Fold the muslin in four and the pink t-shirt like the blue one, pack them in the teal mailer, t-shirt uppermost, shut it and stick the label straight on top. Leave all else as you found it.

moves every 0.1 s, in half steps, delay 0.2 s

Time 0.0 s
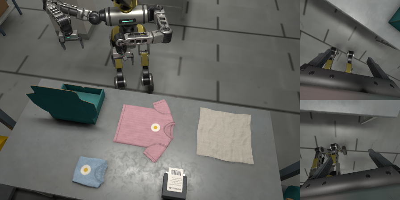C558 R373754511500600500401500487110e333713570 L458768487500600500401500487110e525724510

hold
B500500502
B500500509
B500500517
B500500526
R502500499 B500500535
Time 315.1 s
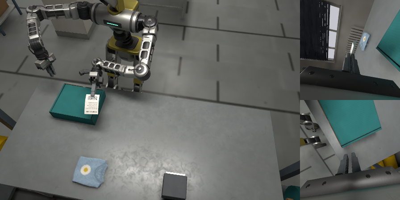C558 R352756454511597481461486409011e324703533 L422748410498514401500599514000e491732442

R490506462512524505504 L435512556502510499500
R488508454515528505500 L421516563502512499500
R490508458514528504503 L428514560500512500500
R492506461514526504500 L437516555500512500500e443508526
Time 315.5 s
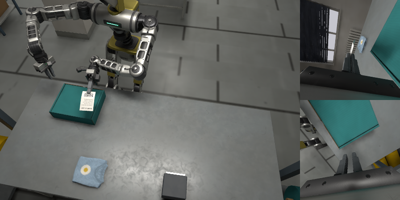C558 R351757448506599486449491414015e326703524 L411750419492514401501599514000e481734445

R493506463515526505500 L443516546503512501500
R493506463515528505500 L451516535503512501500
R493508467514528504505 L462518526502510499500
R494508469508528502500 L473520518502506499500
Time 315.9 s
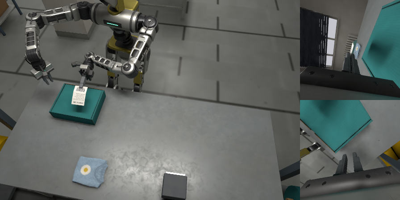C558 R349758440502600495435497424018e330702515 L399753428485515402502599515000e473736449

R496508468501528502500 L479518512
R496508468498528501500 L483520507
R497508470500528500504 L485520506
R500510472500526500500e519496473 L488522507
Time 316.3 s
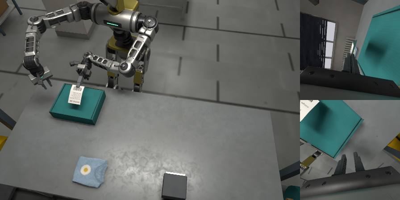C558 R348760433500600500421500439023e335703505 L394757431482516403503599516000e468738453

R501510474500526500503 L490522506502502499500
R500508475498528501500 L491522505
R501510477500528500500 L492524502
R501510478500528500500 L494524501
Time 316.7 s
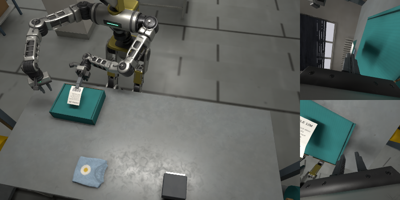C558 R348762427500600500409500459030e340703498 L391763433481517403504599516000e466741456

R502510480500526500500 L497522502503500501500
R502506487498516501500 L497514502
R500502496498504501503 L498506501500500500500
R498500501500500500500
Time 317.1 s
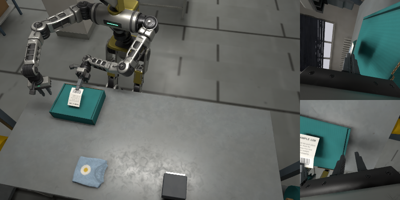C558 R348764423500600500403500475030e343704495 L390767433481518403503598517000e465742457

hold
hold
hold
hold
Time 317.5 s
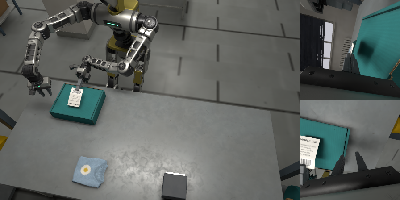C558 R348764423500600500403500476033e343704495 L390767433481517403504598517000e465743458

hold
L499498498
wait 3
R523502496500508500500 L500508500
R545506490500516500500 L501516497
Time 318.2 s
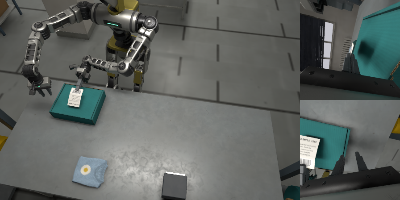C558 R348764423500600500403500476033e343704495 L390767433481517403504598517000e465743458

R556510489500520500500 L501520497503500501500
R556510489500520500500 L502518499
R551510489500520500500 L500518500
R551510489500520500500 L500516500502500499500
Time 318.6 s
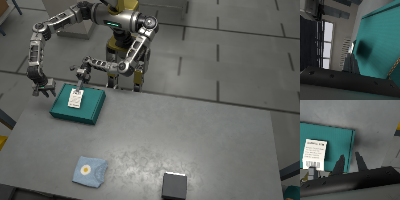C558 R357765421500600500401500487033e346705492 L390770433481518404503598518000e465744459

R550512490500518500500e520498482 L500514500e497498502
R550514490500514500500 L501514502
R547514489500514500500 L501512502
R545514490500514500500 L499512503502500499500
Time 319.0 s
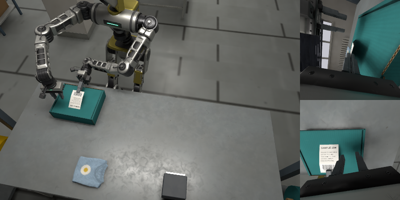C558 R367768419500600500400500500033e349706489 L390773433481519404504598519000e465745459

R545514490499514498500 L500512504
R545516490499514498500 L501512506503500501500
R543518491500514500500 L500510504
R539516492500512500500 L500508504
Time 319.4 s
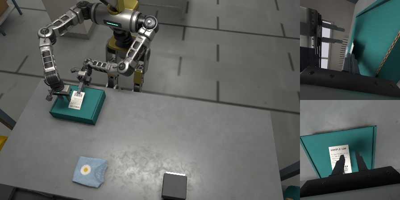C558 R378771417500600500401500512033e356708484 L390776433481520404504598520000e465746460

R522510494500508500500
R508504498 L501502502
hold
hold
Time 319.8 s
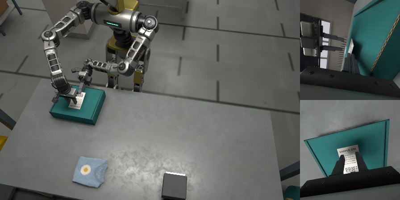C558 R385774415500600500402500520033e359709482 L390778434481520404504598520000e465747461

R503512501
R504526500
R506532499500498500500
R506528499
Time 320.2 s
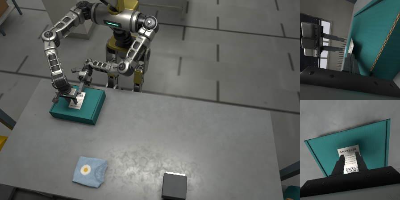C558 R385775415500600500402500519033e359710482 L390778434481520404504598520000e465747461

R504516500
R500506500
hold
hold
